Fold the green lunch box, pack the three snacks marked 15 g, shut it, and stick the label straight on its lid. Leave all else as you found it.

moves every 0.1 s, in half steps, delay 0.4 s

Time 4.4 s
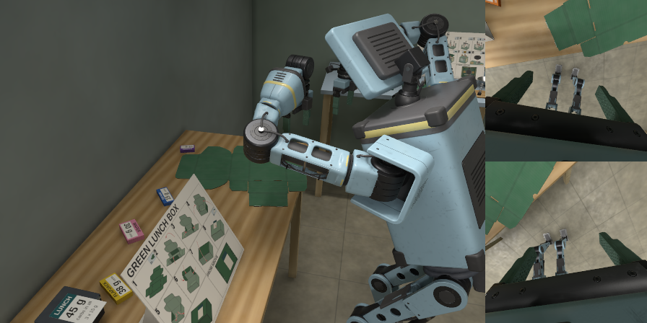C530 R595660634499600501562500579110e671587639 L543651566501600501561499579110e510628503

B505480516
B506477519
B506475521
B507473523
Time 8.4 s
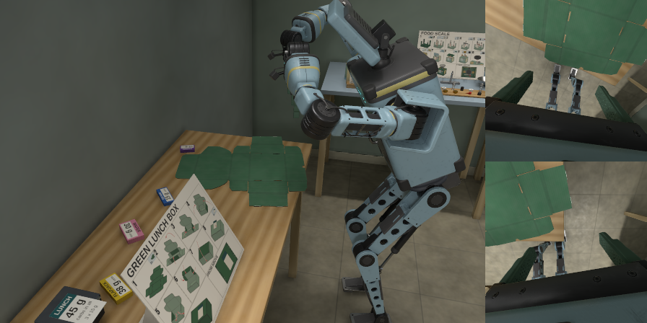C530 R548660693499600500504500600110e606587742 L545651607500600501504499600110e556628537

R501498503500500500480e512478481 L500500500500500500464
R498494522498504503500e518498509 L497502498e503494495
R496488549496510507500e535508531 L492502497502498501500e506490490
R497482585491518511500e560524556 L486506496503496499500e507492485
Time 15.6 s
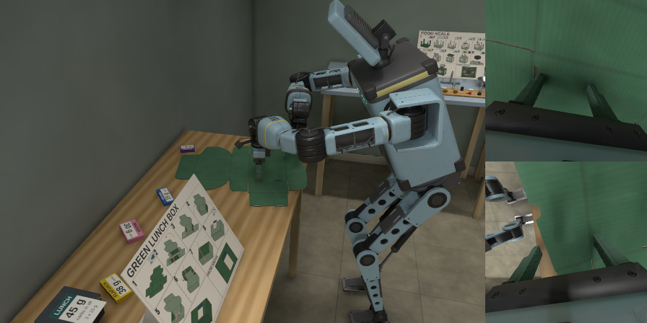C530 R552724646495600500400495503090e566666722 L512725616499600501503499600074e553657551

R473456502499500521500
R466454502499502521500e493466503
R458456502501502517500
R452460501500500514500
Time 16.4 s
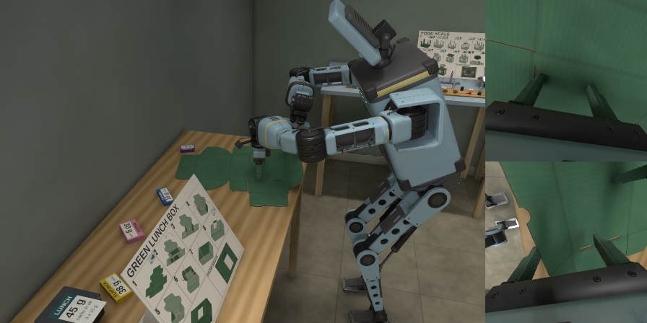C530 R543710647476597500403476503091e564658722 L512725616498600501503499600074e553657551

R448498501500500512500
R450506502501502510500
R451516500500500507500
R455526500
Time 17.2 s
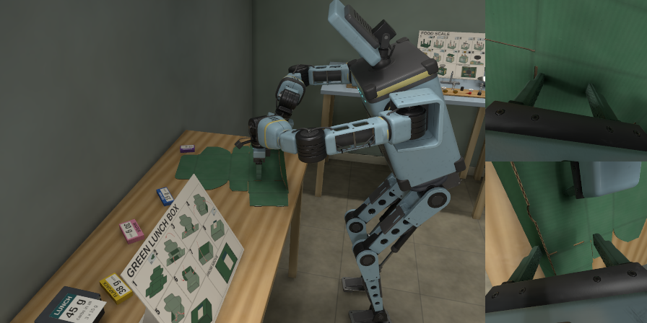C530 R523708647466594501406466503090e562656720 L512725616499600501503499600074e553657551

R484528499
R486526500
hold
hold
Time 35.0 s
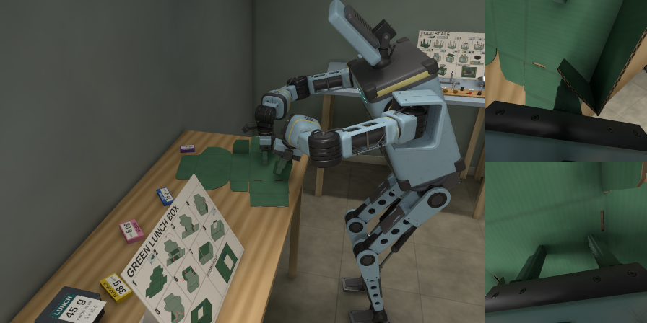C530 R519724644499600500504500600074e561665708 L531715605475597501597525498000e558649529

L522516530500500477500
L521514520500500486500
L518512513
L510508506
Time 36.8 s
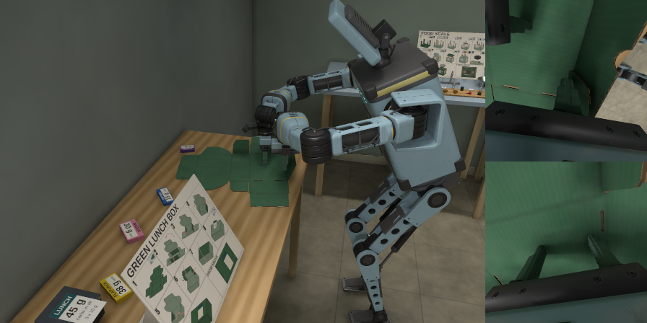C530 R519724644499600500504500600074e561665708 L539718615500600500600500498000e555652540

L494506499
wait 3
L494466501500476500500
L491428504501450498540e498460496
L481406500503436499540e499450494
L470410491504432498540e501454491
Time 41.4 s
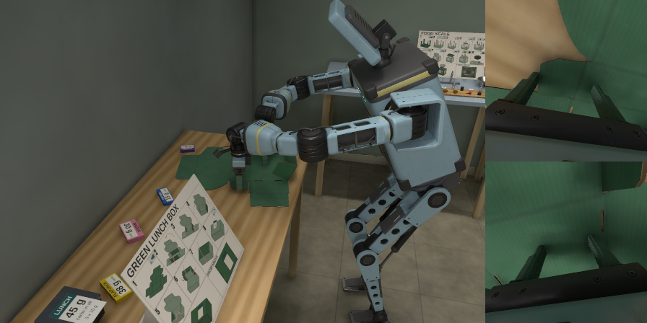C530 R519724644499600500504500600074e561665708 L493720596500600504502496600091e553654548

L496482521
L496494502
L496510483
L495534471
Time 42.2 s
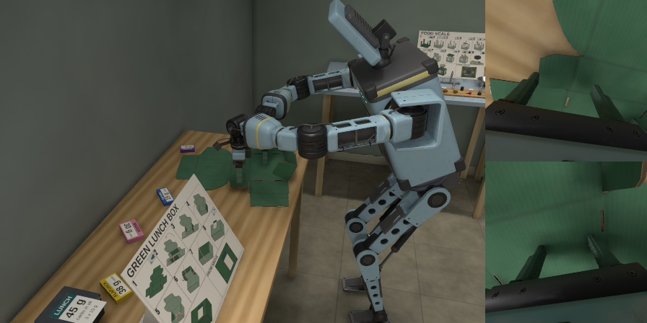C530 R519724644499600500504500600074e561665708 L493717596500600505502495600090e553653546

L496504526509500501500
L497484524514500500500
L498470522517500499500
L499464528520500498500
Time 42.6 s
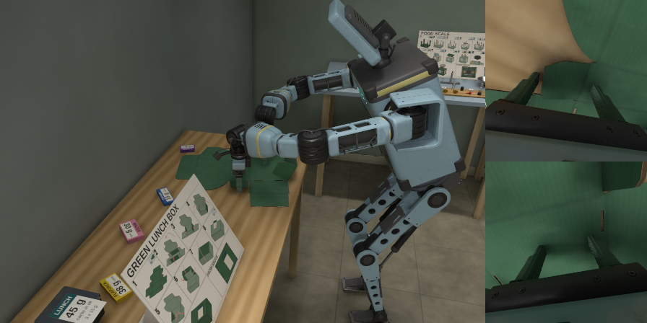C530 R519724644499600500504500600074e561665708 L493724596500600507502493600090e553656546

L500464531520502498500
L498466537519502500500
L498468537514500500500
L498470541510500499500
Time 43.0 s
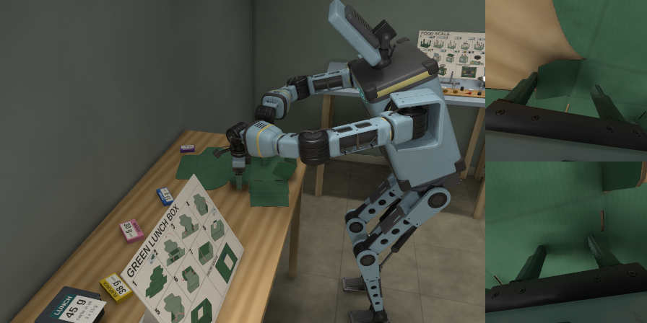C530 R519724644499600500504500600074e561665708 L493718598500599516501484599091e554655544

L499476544507500500500
L497482543507500500500
L496490540508500498500e496494521
L496500540510500499500e494498522
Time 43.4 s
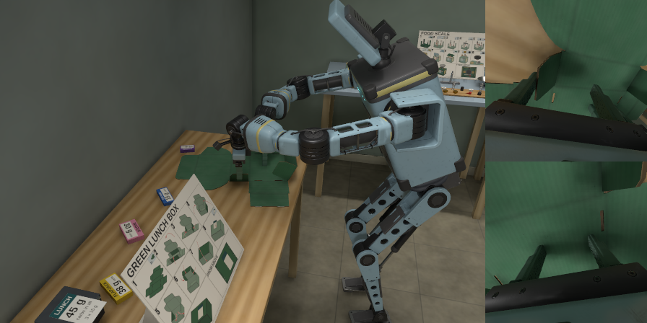C530 R519724644499600500504500600074e561665708 L493710608500596527502473596090e553654544

L497508543509500501500
L499518539
L497524538503500499500
L496532533
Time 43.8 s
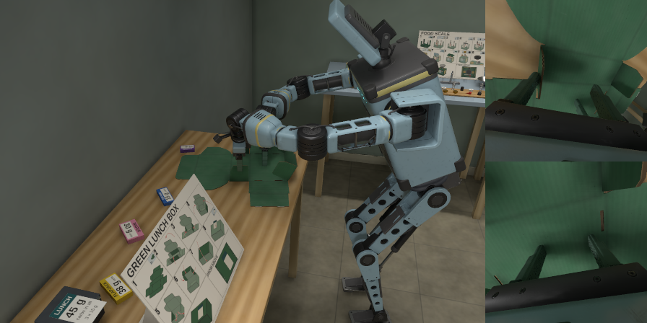C530 R519724644499600500504500600074e561665708 L493707615500595532502468595090e552653549

L496538528
L496540521
L496538514
L496524507
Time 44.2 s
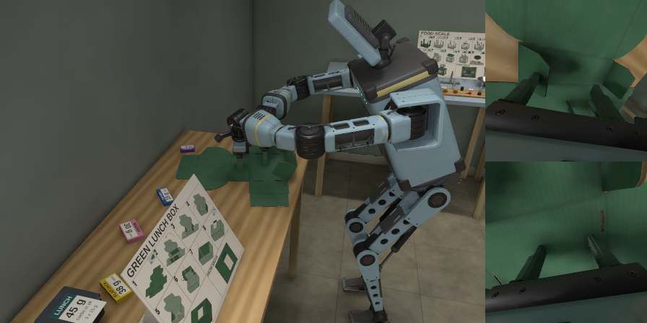C530 R519724644499600500504500600074e561665708 L494713624500594534502466594090e552656555

L496512502
L496504500
hold
hold
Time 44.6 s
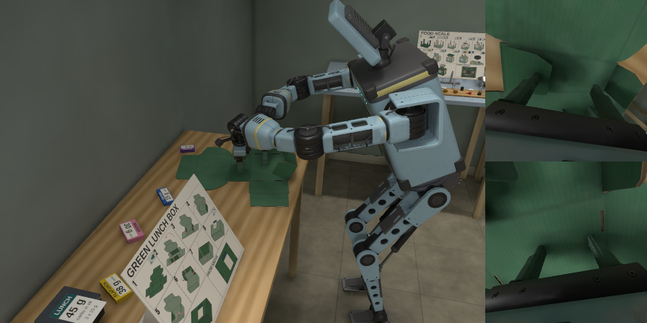C530 R519724644499600500504500600074e561665708 L494718627500594534502466594090e552659559

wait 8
L494482491495528504486
L494460482489556510500
L494450480488566511500
L496454476488566511500e493460515
L495456471489568510500
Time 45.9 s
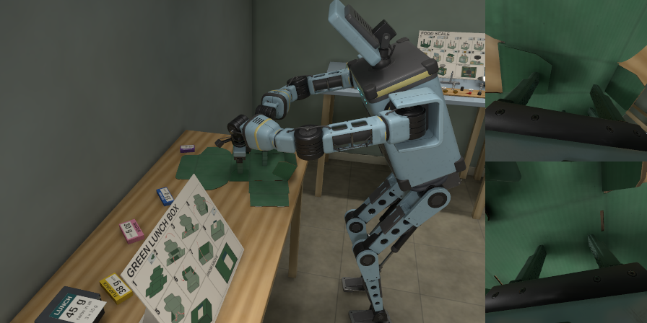C530 R519724644499600500504500600074e561665708 L493715625502595532515468594076e552658560

L495462466488568511500
L498472461488566511500
L498476454486566510500
L497480448486566510500
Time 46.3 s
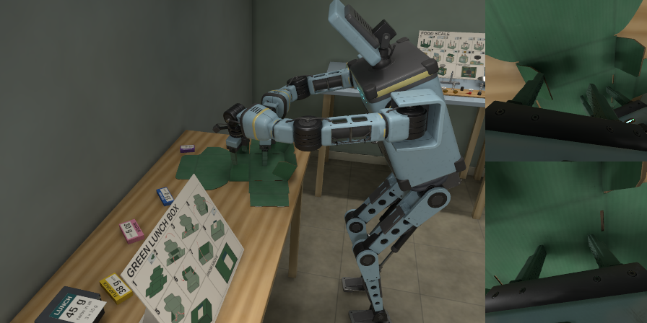C530 R519724644499600500504500600074e561665708 L493706621506597522556478580076e551650562

L498486450488566511534e501478465
L500502451488566511500
L500520458489562510500
L500550474491546506500
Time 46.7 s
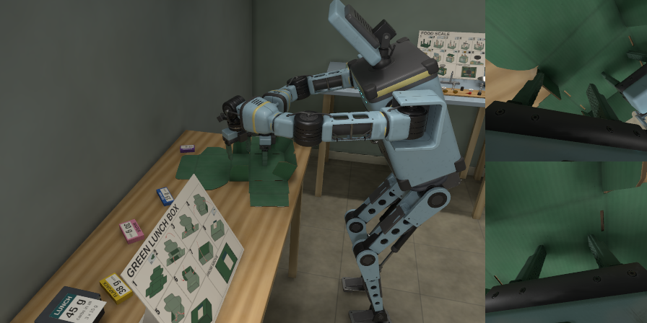C530 R519724644499600500504500600074e561665708 L493699610505599509592492539076e551646559

L498572487493526503500
L498574496497512501500
L496558500
L496534500
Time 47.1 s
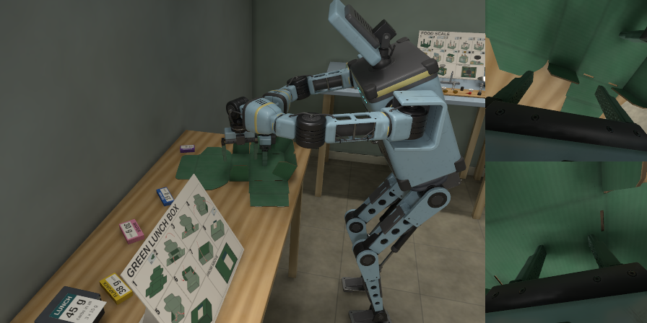C530 R519724644499600500504500600074e561665708 L494706603500600501600500501110e552646551

hold
hold
hold
hold
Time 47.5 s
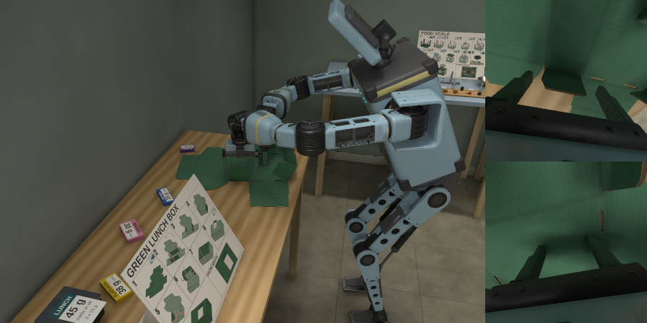C530 R519724644499600500504500600074e561665708 L494715602500600500600500498110e552652552

hold
L496502500
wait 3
L511504502
L526504504499500497500e503494480
L528490501499500494500e502486482
L521474501501500491500
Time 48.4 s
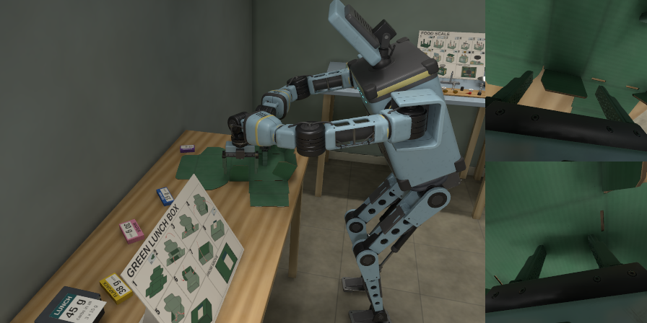C530 R519724644499600500504500600074e561665708 L494715602499600500600501498110e552652552

L523468500501500487500
L527466498501500484500
L534468498499500483500
L540472499499500483500
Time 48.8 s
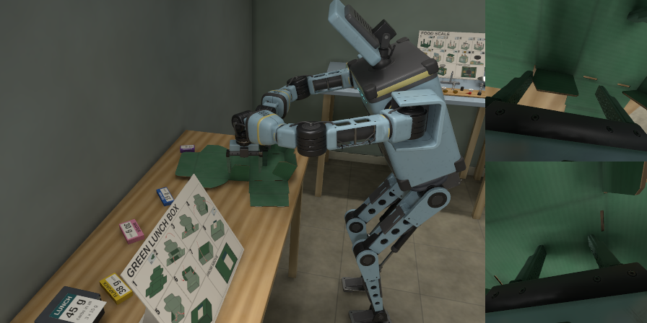C530 R519724644499600500504500600074e561665708 L500711603503600500600497498110e552650549

L542480500500500486500
L542486500500500488500
L543494499
L545500500
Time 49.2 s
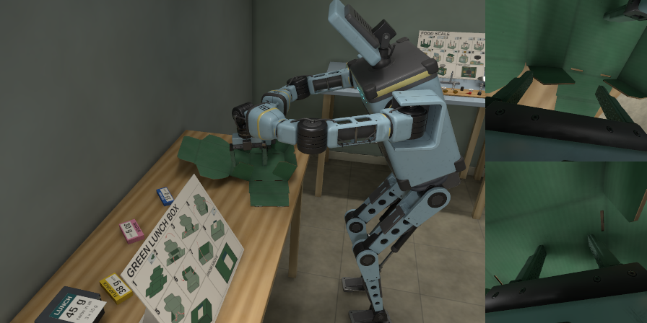C530 R519724644499600500504500600074e561665708 L505704603511599500599489499110e552647547

L546506498e506498475
L546512498
L542518498
L537522497499502497500
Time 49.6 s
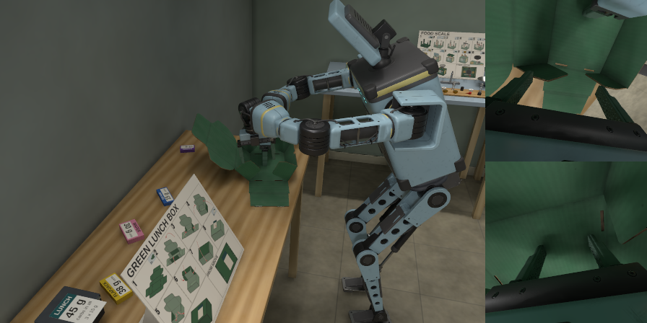C530 R519724644499600500504500600074e561665708 L515701603513599500599487499110e554646541

L529526495500502500500
L521526492499500502480
L504524493499500502500
L488522497501500503465
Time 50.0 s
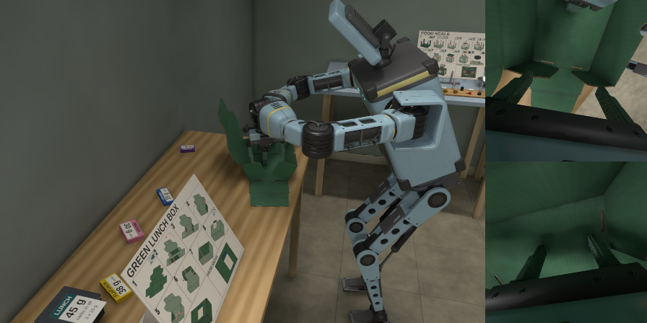C530 R519724644499600500504500600074e561665708 L524702602511599500599489498110e555646536

L477522502499500509500
L478524505499500513480
L485528505501500510500
L492528502501500503487
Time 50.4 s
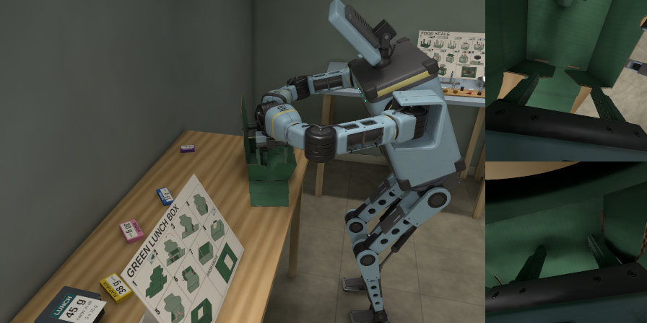C530 R519724644499600500504500600074e561665708 L524704602507600500600493498077e556647533

L496532500
L496530500
hold
hold
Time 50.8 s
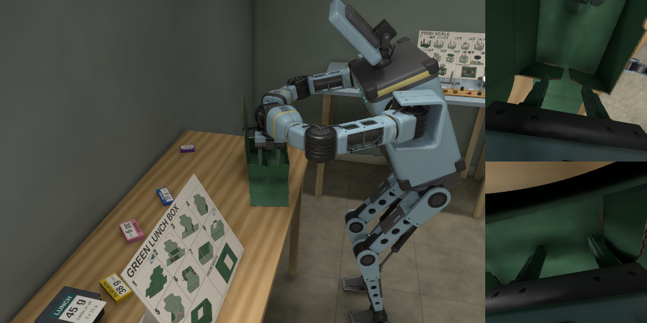C530 R519724644499600500504500600074e561665708 L522706603499600500600501498043e556648533

hold
R502494501 L496516500
R502452501 L496504500499500497508
R497404508497500501500 L496502500
R499382521497498501516e495440527 L499506497
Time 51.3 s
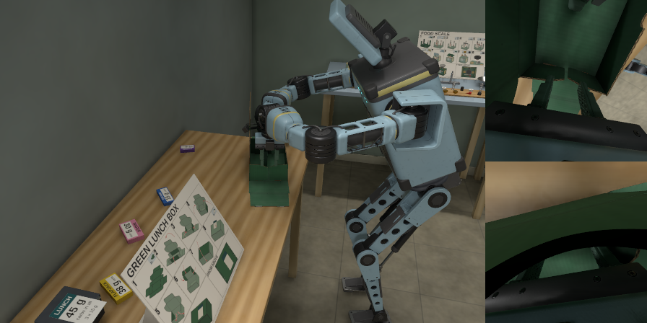C530 R519724644499600500504500600074e561665708 L522706603499600500600501498042e556648534

R502398553497498501500e505446553 L501518498e502500501
R504426585e523462578 L501528498
R504462611497500498500e536480593 L501528498
R504492623
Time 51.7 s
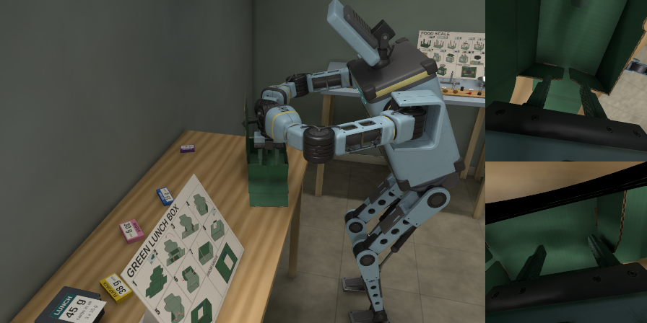C530 R519708646499600499503501600084e560658712 L521705603500600500600500498051e556648534

R503516624497500498500
R502532621
R501556609498498499500
R498578591
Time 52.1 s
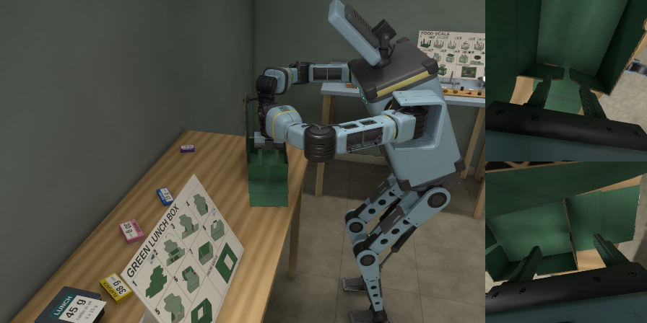C530 R520697665499600497503504600090e567652730 L521706603499600501600501498049e556647534

R498594560
R497596531e519530512
R499582513
R497558508 L502528497
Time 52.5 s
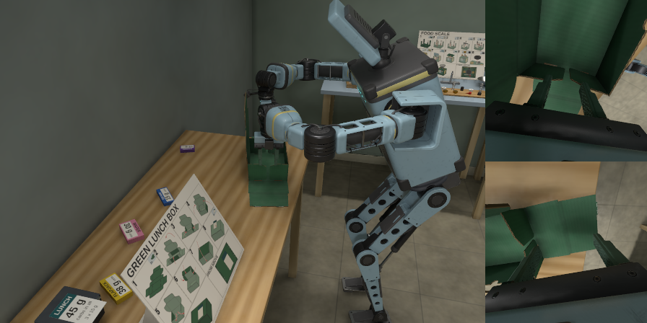C530 R522708691500600495502505600090e578657745 L521706603499600501600501498049e556647534

R498532503
hold
hold
R503504495501502498500
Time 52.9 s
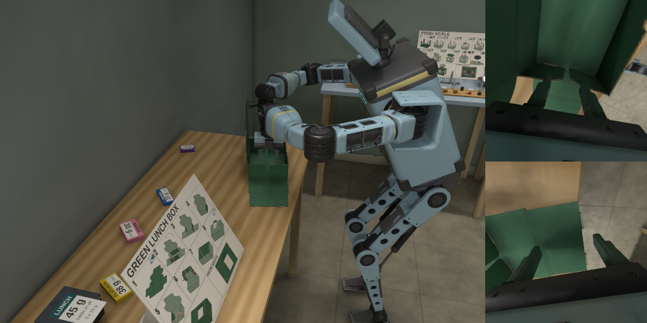C530 R522724696500600495502505600090e581663746 L521706603499600501600501498049e556647534

R506498490
R506498478
R501498472
R499502476
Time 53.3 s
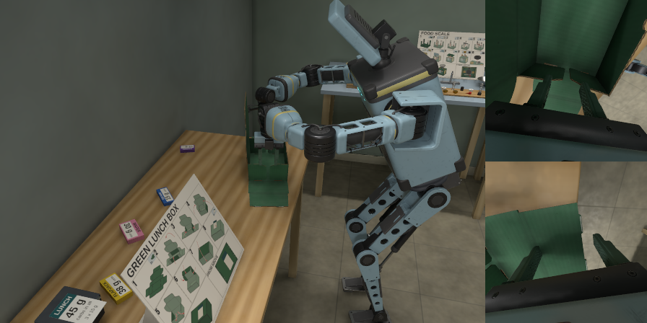C530 R522725696499600494502506600090e582663746 L521706603499600501600501498049e556647534

R496502483
R497502486
R498502485
R498498485
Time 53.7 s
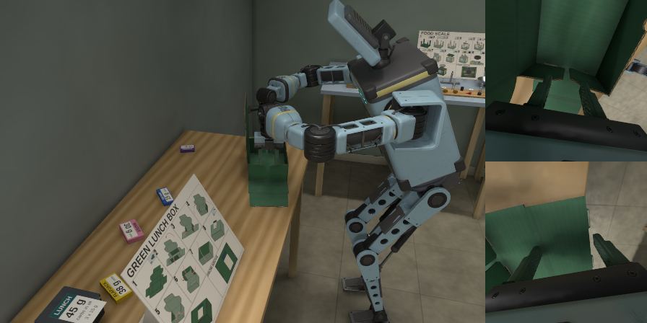C530 R523724692500600495502505600091e580664745 L521706603499600501600501498049e556647534

R498494485
R498486487
R498478487
R498472485
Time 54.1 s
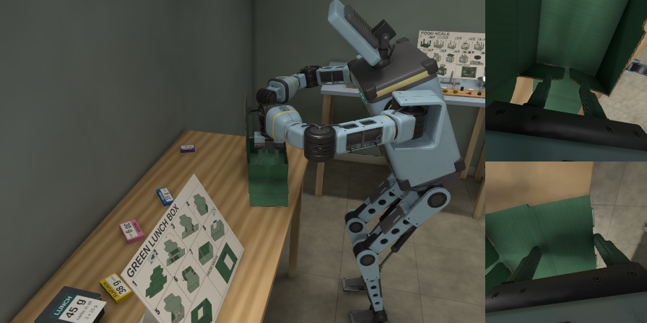C530 R523725691500600496503504600092e579664744 L521706603499600500600501498049e556647534

R497470482
R498470477
R497472475
R497472470
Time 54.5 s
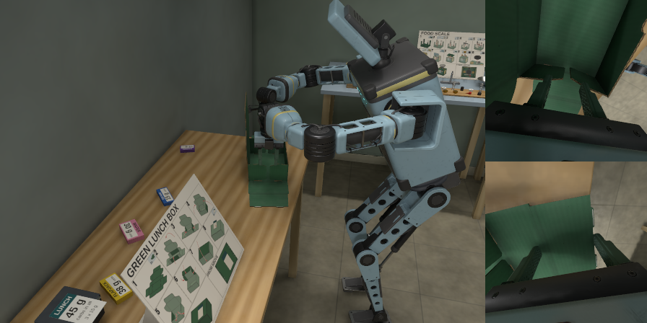C530 R523720691500600496503504600092e579662744 L521706603499600501600501498049e556647534

R498472466e487484490
R498474461
R498478458
R498482458496498500500
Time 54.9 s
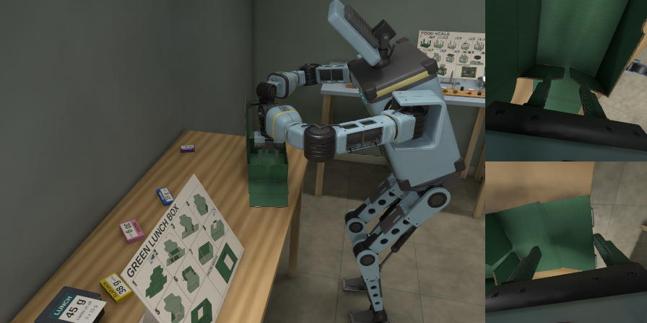C530 R523714688500600497503503600092e577660743 L521706603499600501600501498049e556647534

R498484458
R499486460
R498490461
R497496467
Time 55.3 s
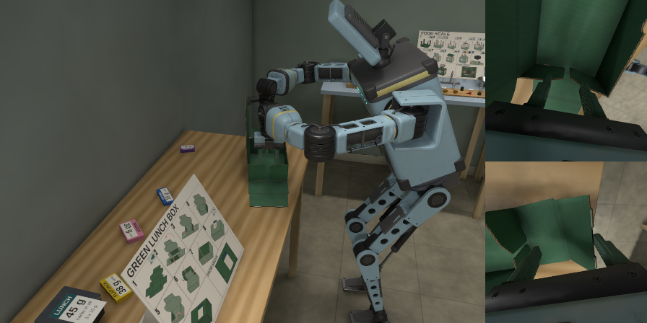C530 R523709682500600496503504600091e574658739 L521706603499600501600501498049e556647534

R497498479500500500460
R498490518500500500460
R499480558503500499460
R497482588503500499460
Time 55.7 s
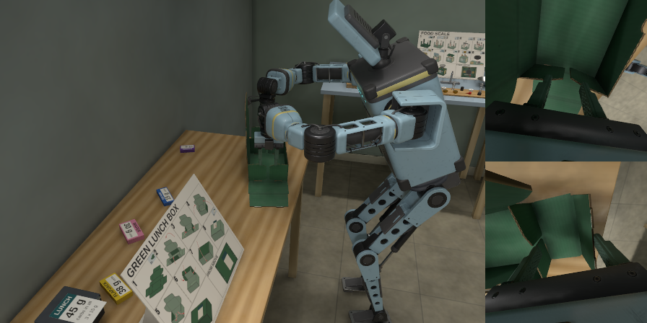C530 R523706674500600495502505600091e570657735 L521706603499600501600501498049e556647534

R498490598503500499460e542484554
R499506600504500500460e544486553
R498522595506500499473
R499552574
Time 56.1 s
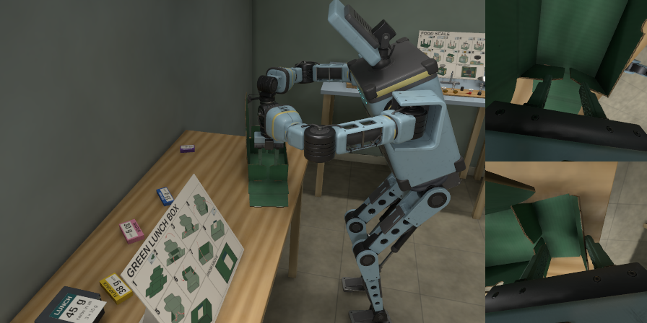C530 R523702683500600497502503600042e574655741 L521706603499600501600501498049e556647534

R498576548
R499584525
R497572508
R497542501502500501500
